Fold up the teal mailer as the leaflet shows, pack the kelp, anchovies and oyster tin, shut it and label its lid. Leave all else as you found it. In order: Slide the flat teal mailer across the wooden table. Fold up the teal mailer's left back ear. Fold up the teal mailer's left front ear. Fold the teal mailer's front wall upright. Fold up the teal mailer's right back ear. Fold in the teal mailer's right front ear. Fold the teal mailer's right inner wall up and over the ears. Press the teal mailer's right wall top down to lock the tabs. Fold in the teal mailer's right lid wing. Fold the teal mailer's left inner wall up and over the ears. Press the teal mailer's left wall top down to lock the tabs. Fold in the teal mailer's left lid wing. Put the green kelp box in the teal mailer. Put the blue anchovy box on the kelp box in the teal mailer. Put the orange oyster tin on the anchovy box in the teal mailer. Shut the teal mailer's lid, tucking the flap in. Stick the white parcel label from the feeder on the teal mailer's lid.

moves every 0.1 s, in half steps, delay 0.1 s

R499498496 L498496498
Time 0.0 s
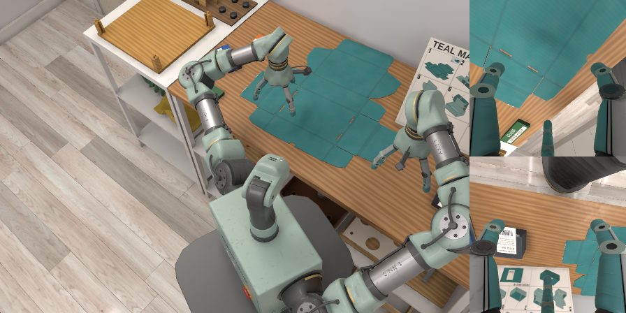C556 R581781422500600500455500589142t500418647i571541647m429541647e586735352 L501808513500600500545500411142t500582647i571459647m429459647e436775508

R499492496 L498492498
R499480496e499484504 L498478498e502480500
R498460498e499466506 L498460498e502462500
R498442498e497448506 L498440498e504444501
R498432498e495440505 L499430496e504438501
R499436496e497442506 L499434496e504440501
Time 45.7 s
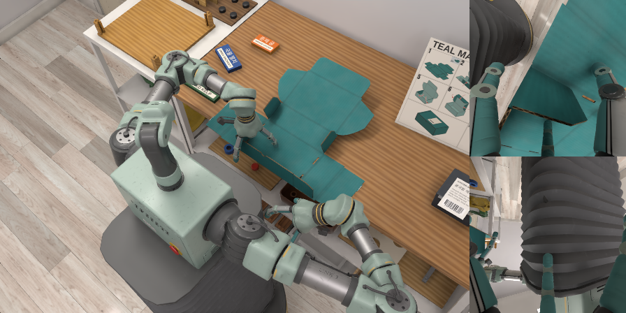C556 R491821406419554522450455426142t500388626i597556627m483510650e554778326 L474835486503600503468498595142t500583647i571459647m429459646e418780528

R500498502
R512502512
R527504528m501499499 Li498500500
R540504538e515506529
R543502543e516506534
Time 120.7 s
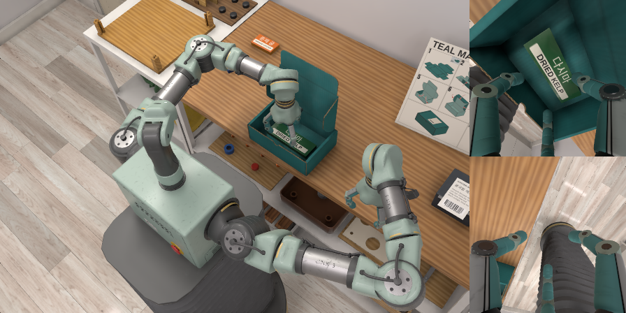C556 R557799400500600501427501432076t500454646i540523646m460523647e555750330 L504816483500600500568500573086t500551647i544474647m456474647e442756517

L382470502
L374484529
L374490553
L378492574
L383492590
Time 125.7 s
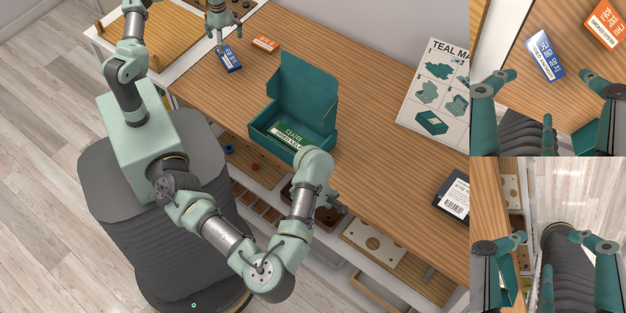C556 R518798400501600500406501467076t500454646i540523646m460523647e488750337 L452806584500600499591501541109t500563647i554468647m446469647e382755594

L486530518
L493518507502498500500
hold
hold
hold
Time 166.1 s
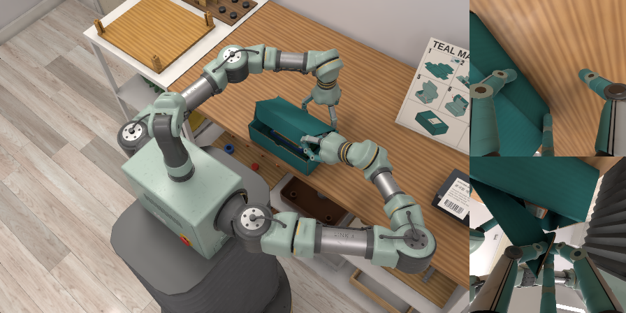C556 R519804461435549559429489430000t500493645i504506646m494506647e569769357 L537822503500600500567500574109t500563647i554468646m446469647e466760506

Lm499495499
hold
Li501498500
hold
R502502502498500498500
R502510498498498491500
R501520494499494485500
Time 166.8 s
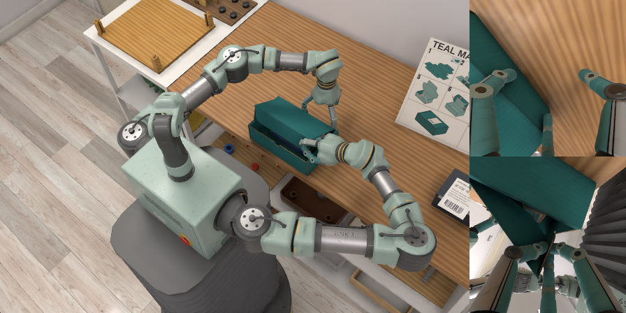C556 R518806460437552557430494429000t500493645i504506646m494506647e569767358 L537822503500600500567500574109t500563647i554468647m446469647e466760506

R498528489497492483500 Lm498494499
R494532489495494483500
R489532486492496486500
R485528483492500490500
Li501500500
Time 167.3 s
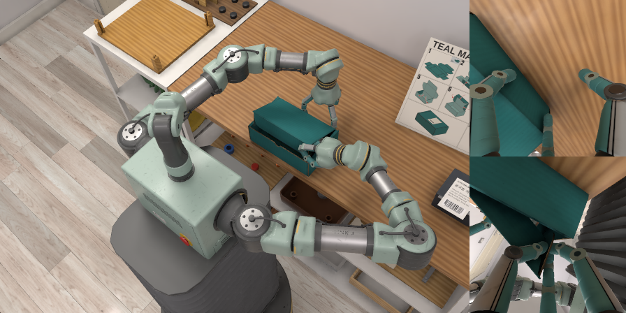C556 R517811458439558554433499426000t500492645i504506646m493506647e569767359 L537822503500600500567500574110t500563647i554467647m445469647e466760506

R492508490 Li501501500
Li500501500
hold
Lm500494500
hold
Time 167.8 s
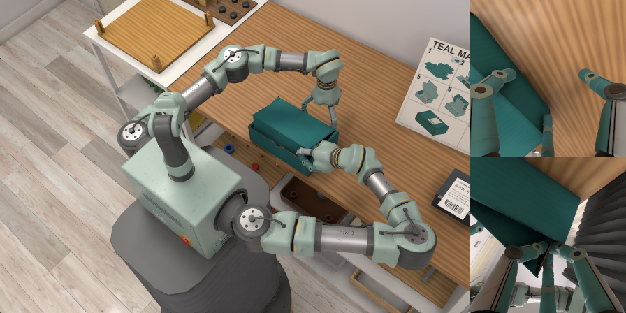C556 R516813457441561553433499426000t500492645i503505646m493505647e569766358 L537822503500600500567500574111t500563647i555468647m444468647e466760506

L494492499i500501500
L491462502500500500500m501495499
L484428507502498498500
L464404497507498493500m501495499
L440400482512498488500m501498500
R498500502 L417410464515500487500m500499500
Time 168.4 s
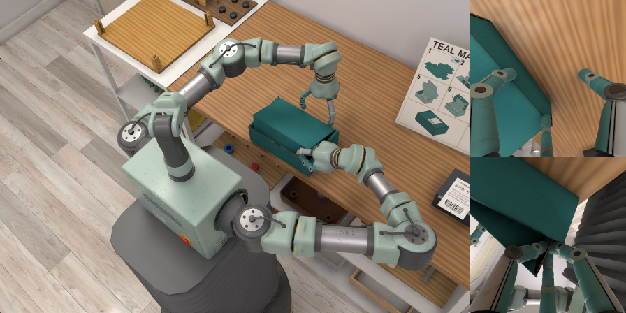C556 R516813456441561553433499426000t500491645i503505646m493505647e569766358 L535813503501600502566497575111t500563647i555469647m446464646e464754507

L404424451515500487500m500504500
L397444442510500490500
L396462437m500504500
L405480441
L418492448
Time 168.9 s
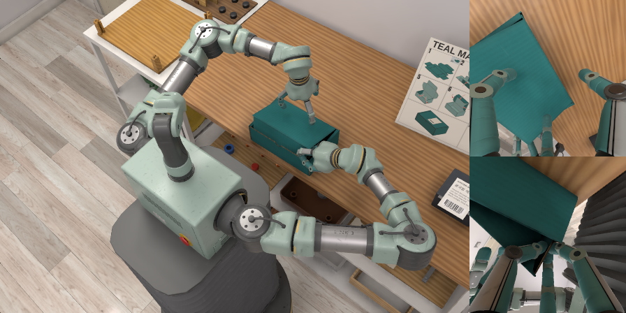C556 R516814456441561553433499426000t500491646i503505646m493504647e569766359 L517800493509599510565486575110t500563647i555469647m445468646e449744518

L440508460e482514517
R498498502 L461520472
L477520483500500500500
hold
hold
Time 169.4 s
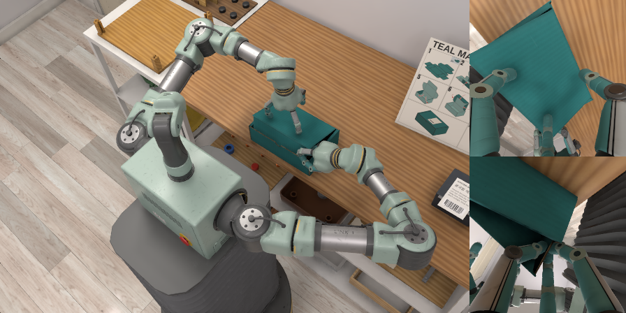C556 R516814457441561553433498426000t500491646i504505646m493504647e569766359 L508802487509599510565486574110t500563647i555469646m445469646e445745521

hold
Li499498500
Lm501498501
Rt500513493i484489488m519489487
Rt500504498i494496497m507496497 Li499497500
Rt500499500i501500500m499500500 Lm501497501
Rt500498500i502501500m498501500
Rt500497499i503501499m498501499 Li499497500m501497500
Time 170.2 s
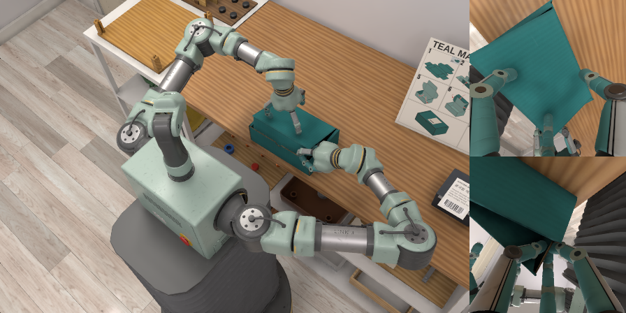C556 R516814457441561553433499426003t500490646i505506646m492505648e569766359 L508802487510599510565486575109t500563647i554469646m445470647e444745521

Rt500496500i504501500m497502499
Rt500491500i510503500m492504499 Lm501497500
Rt500490501i512503501m492504499 Li500497501m501497500
Rt500490501i513503501m495502500
Ri512501502m499500500
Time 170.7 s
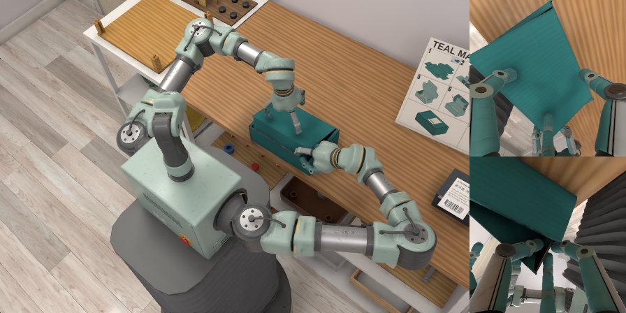C556 R516814457441561553433499426018t500481645i511510645m484509646e569766359 L508802487510599510565486575109t500563647i554468647m446469647e445745521

Rt500500501i501498500m503498499 Li500498500m501497499
Rt500510497i487492495m511493494
Rt500517493i478487489m519489489
Rt500517491i477486486m519489487 Lm499498500
Rt500508496i489493493m509495495 Lm499498500
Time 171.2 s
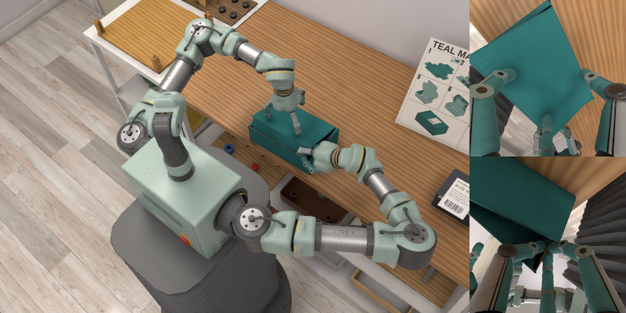C556 R516814457441561553433499426001t500488643i506504641m494503641e569766359 L508803487509599510565486575110t500563647i555468647m447468646e445745521

Rt500502500i497498499m502499500 Li500499499
Rt500500501i500499501m499500502
Rt500498501i501500501m498501502 Lm499499500
Rt500499501i501500501m498501502 Li500501500
Ri501500501 Lm498499500
Rt500499501i502501501m498501501
Ri502501501m498501501 Li500501500
R503494493t500498501i503501502m497502501
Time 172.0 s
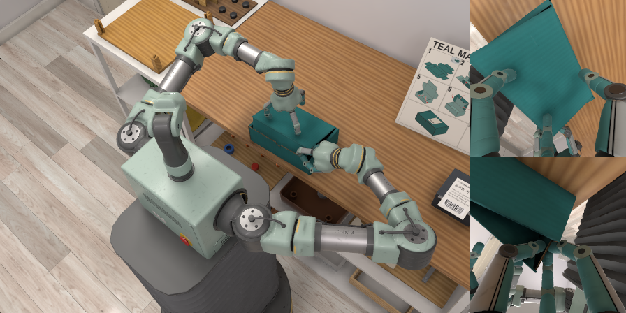C556 R516814457441561553433499426005t500487644i507505643m491505644e569766359 L507803487509599510565486575110t500563647i554468646m446468646e445745521

R520488479m497502501 Lm497499501
R537480464t500498501i504501502m498501501
R552472453t500497501i505503501m497502501
R563464445498500498500t500496501i506503501m496502501 L496506497
R571456440495500495500 L495518495
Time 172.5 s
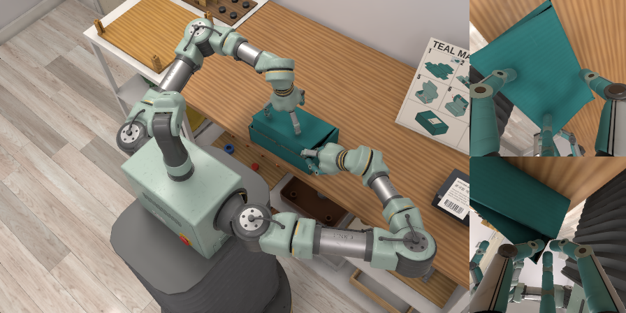C556 R521812452441561553432499426012t500485646i511506645m488507645e568766353 L507803487509599510565486575110t500563647i555468646m445468647e445745522

R576452443488498488500m498501501 L491530492m498499499
R574450453482498478500 L489536492
R570448465475496471500 L489536492m499499499
R568448472472496466500e502446521 L491534494
R555456480475498469500 L491532494
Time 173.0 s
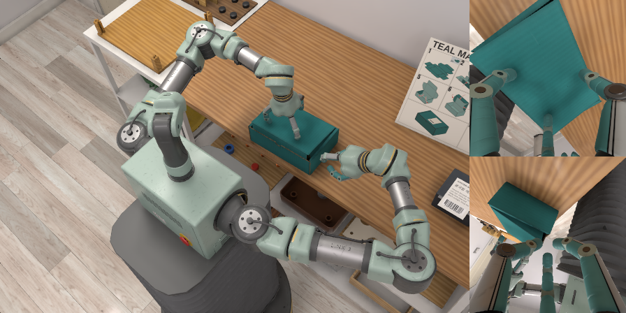C556 R536804442447570547433499426020t500482646i516509646m484509647e565762344 L507808485509599510565486574110t500563647i555468646m445469647e445749522

R535470486 L493528497m500499500
L494522497
R505492497497500495500
Lm501500500
hold
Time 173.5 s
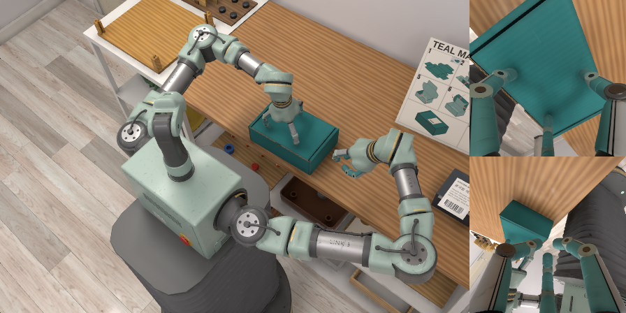C556 R544798439457581539434500425020t500482646i516509646m484509647e565756346 L506813485509599510565486574110t500563647i554469646m444468646e446752523

L496490499i500499501
L496470499500500500500i500498501m501500500
R496498499 L498452500
L498440500i499500500
L498446500i500501500
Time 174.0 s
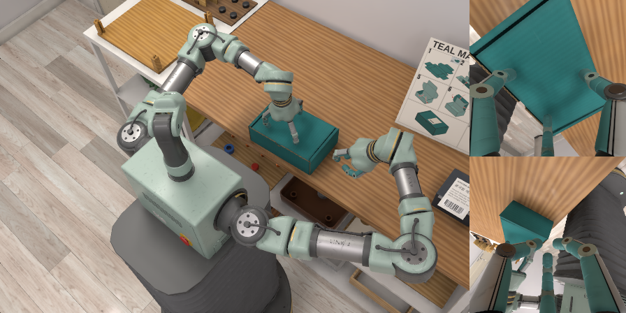C556 R544798439457582538434500425020t500482646i516509646m484509647e565756346 L506811485509599510565486574111t500563647i555468647m445468646e445750522

hold
hold
hold
hold
hold
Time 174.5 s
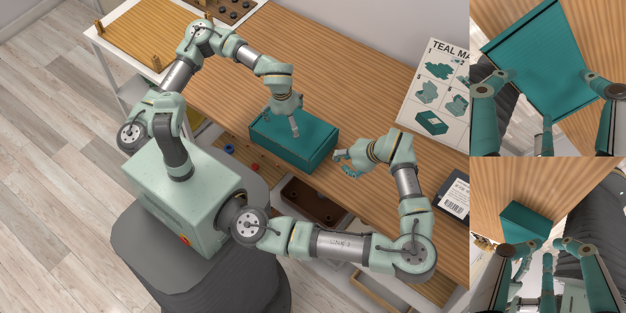C556 R544799439457582538434500425020t500482646i516509646m484509647e565756346 L506804485509599510565486574110t500563647i555468647m445468646e445746522

hold
hold
R494498501
hold
hold
R496498501
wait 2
B496501501
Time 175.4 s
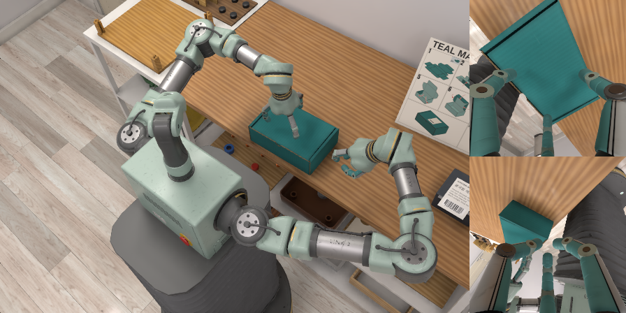C556 R543799439457582538434500425020t500482646i516509646m484509647e565756347 L506804485509599510565486574110t500563647i555469647m445468646e445746522

B486506502
B471512505
L487492495 B458518507
R483490495500500498500 B450521508
B448522508
